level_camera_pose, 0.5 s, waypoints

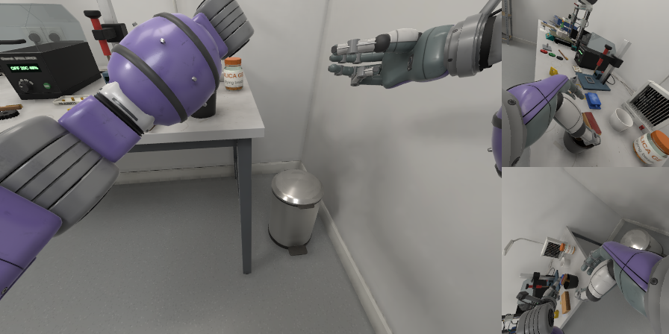R 144 61 378, -96 7 28, 28 47 84, 40, tips 15 20 125, 24 75 125, 6 74 125, -10 40 66. L -140 114 544, 2 54 84, 100 -3 0, 57, tips 15 2 125, 15 -96 126, 6 -43 74, -10 -40 66. Camera 234, 0 60 80, 100 0 0
R536515345404507528528547584040t500500500i500500500m500500500r500500500 L465528386502554584600497500057t500500500i500500500m500500500r500500500

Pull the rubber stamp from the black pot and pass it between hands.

R536515344404507528528547584039m500499500r499500499 L465534390503553584600496499056t500499500i500501500m500500499
